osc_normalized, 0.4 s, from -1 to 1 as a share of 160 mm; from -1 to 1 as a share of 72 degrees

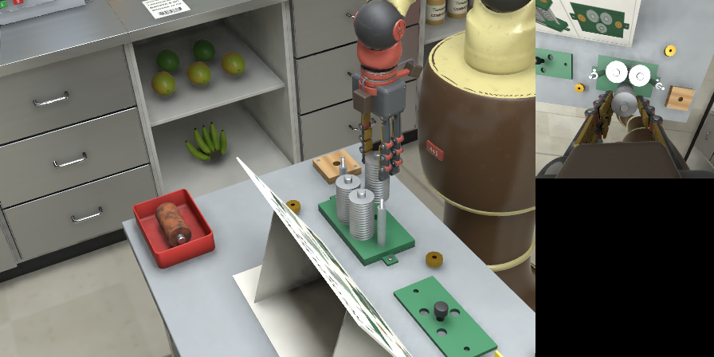R 489 188 156, 1 0 -100, 14 -99 0, 47. Base. Camera 1118 1111 968, -32 -73 -60, -89 45 -9

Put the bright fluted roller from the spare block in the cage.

[0.028, -0.001, -0.195, 0.000, 0.000, 0.000, 0.54, 0.000, 0.000, 0.000]
